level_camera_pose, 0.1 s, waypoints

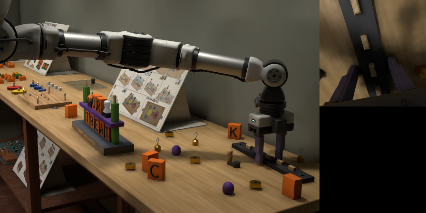R 290 419 1185, 0 100 0, 91 0 41, 52. Base. Camera 434, 0 23 97, 100 0 0
R572605546500600500591500541052 B500500500

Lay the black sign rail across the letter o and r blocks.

R572605546500600500591500541012
